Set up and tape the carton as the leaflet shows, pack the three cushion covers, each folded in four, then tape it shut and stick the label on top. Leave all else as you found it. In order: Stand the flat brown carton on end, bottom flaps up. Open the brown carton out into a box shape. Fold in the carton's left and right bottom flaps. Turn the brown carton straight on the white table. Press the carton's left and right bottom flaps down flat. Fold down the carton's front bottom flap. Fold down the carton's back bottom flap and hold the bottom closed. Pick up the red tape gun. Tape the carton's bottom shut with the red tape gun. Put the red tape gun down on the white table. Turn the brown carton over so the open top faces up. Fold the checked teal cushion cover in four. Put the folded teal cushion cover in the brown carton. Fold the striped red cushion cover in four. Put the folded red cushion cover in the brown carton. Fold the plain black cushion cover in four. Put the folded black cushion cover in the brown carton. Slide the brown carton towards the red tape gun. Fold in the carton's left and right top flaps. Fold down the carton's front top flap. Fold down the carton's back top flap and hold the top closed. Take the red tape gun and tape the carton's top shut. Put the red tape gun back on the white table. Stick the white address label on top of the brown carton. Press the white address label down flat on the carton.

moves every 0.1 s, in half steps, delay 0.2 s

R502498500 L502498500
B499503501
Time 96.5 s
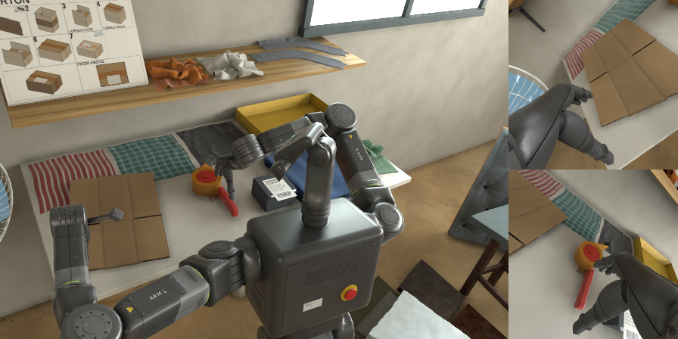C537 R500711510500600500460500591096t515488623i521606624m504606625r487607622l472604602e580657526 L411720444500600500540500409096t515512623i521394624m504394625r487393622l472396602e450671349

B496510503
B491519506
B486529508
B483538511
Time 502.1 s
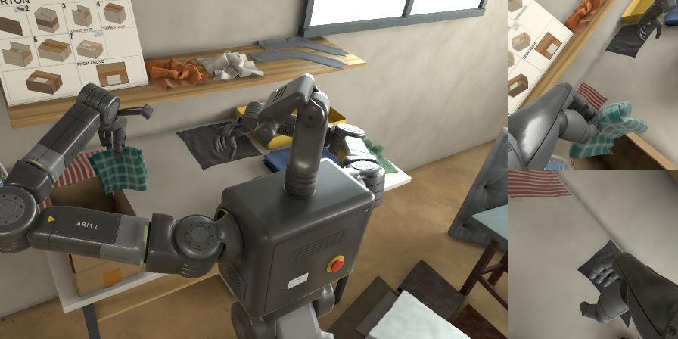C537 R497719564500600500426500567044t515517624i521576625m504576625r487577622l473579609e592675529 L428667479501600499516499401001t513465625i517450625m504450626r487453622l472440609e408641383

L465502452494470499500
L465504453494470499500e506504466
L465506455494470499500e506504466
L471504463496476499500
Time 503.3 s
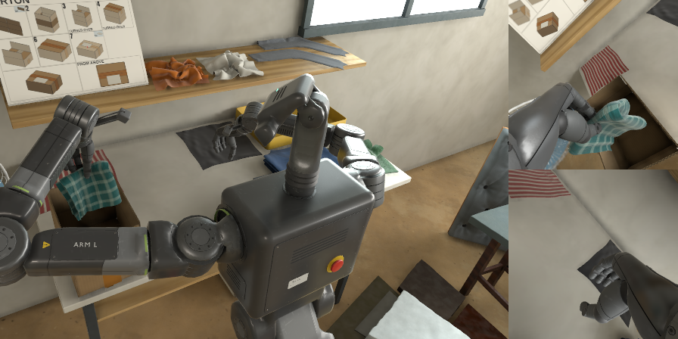C537 R497719564500600500426500567044t515517624i521576625m504576625r487577622l473579609e592675529 L414669462505600492552491415000t513465625i517450625m504450626r487453622l472439609e410644371

L506498501
hold
L504496499
hold
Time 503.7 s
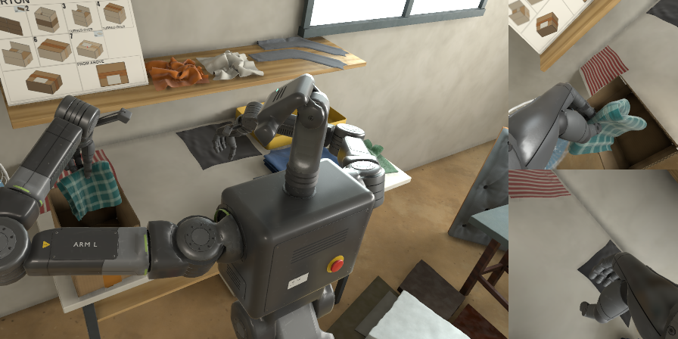C537 R497719564500600500426500567044t515517624i521576625m504576625r487577622l473579609e592675529 L414670462505600492552491415000t513465625i517450625m504450626r487453622l472439609e410644371

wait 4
L504506499
L504518499
L506530497498498498500
L508538497495498497500
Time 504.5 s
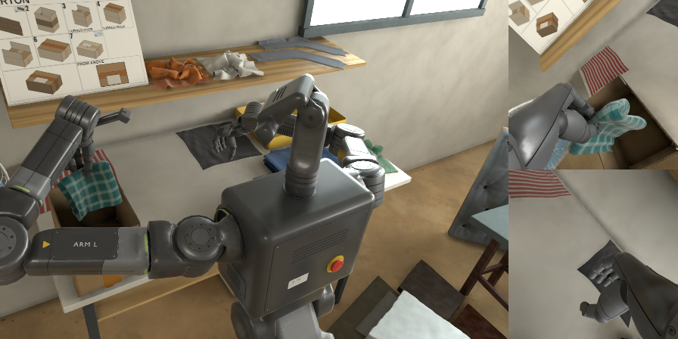C537 R497719564500600500426500567044t515517624i521576625m504576625r487577622l473579609e592675529 L415671462505600492552491415000t513465625i517450625m504450626r487453622l472439609e410645371

L508540499495500497500
L508542499495500497500
L508542497495500497500
L508540497496500499500
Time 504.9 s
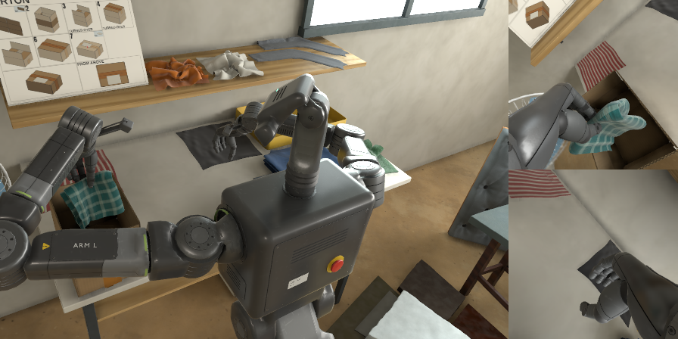C537 R497719564500600500426500567044t515517624i521576625m504576625r487577622l473579609e592675529 L415678462507599490552488416000t513465625i517450625m504450626r487453622l472439609e410646371

L506540497496500499500
L506542497495500497500
L506542497495500497500
L506540497496500499500
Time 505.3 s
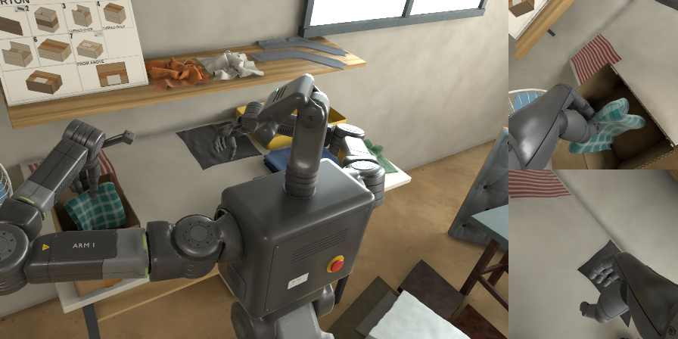C537 R497719564500600500426500567044t515517624i521576625m504576625r487577622l473579609e592675529 L416687461508599486552484416000t513465625i517450625m504450626r487453622l472439609e410648370

L506542497495500497500
L506542497495500497500
Re502500500 L504542497495500497500e500502502
L505540495e500500502
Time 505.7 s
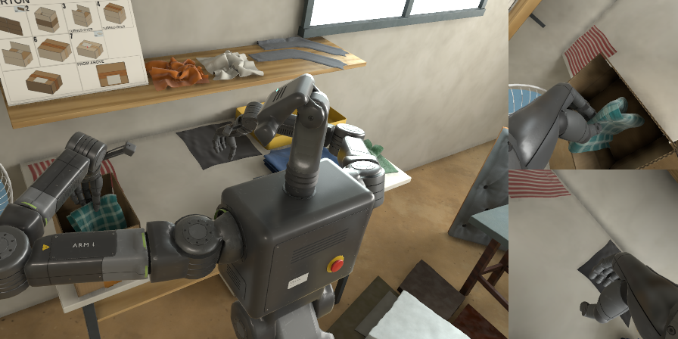C537 R497719564500600500426500567044t515517624i521576625m504576625r487577622l473579609e592675529 L417698460511598482551479417000t513465625i517450625m504450626r487453622l472439609e410651371

L503540495496500499500
L505542495495500497500
L505542495495500497500
L503540495495500497500
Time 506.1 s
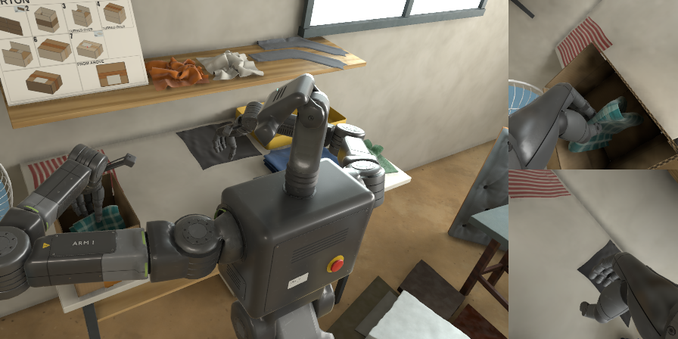C537 R497719564500600500426500568044t515517624i521576625m504576625r487577622l473579609e592674529 L417706460513597479551476417000t513465625i517450625m504450626r487453622l472439609e409651371

L504540497495500497500
L502540500495500497500
L497538507495500497500
L493532516494500499500
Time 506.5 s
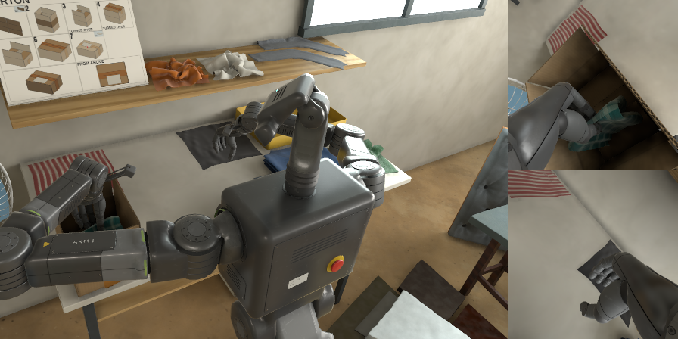C537 R497719564500600500426500568044t515517624i521576625m504576625r487577622l473579609e592675529 L418717459516596475550471418000t513465625i517450625m504450626r487453622l472439609e409654374

L486524525496500499500
L483520530498500498500
L481518532498500498500
L481518532499498496500
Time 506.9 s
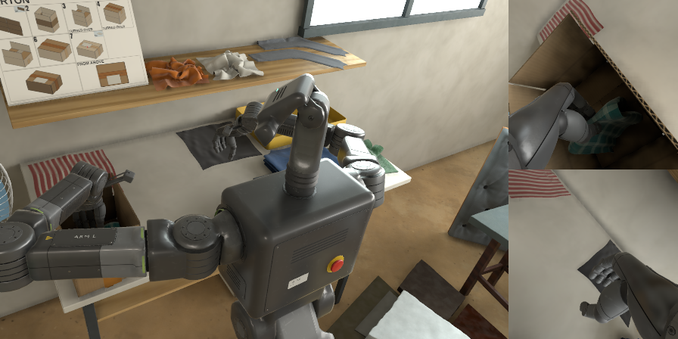C537 R497719564500600500426500568044t515517624i521576625m504576625r487577622l473579609e592675529 L415724463517594472549467420000t513465625i517450625m504450626r487453622l472439609e407655381

L479518532503498495500e497502531
L481516530504498497500e497500531
L484512523504498497500
L489508516504498497500
